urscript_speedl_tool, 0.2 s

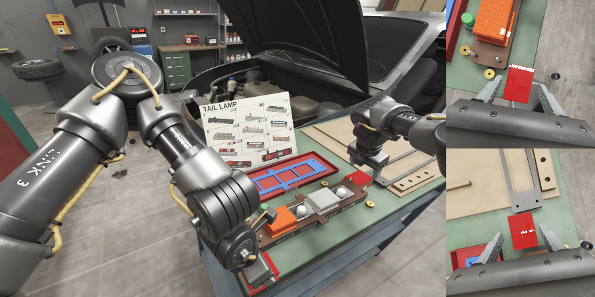R 530 482 527, 38 91 18, 42 0 -91, 74. L 86 488 203, 38 91 18, 42 0 -91, 74. Base. Camera 557, 0 59 81, 100 0 0

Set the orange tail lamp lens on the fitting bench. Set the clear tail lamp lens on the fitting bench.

speedl(in_tool([-0.111, 0.022, -0.167, -0.01, -0.33, -0.01]), a=5) # right
rq_move(83) # right
speedl(in_tool([0.147, -0.070, -0.074, 0.02, -0.36, 0.01]), a=5) # left
rq_move(83) # left
set_base([0.000, 0.000, 0.00])
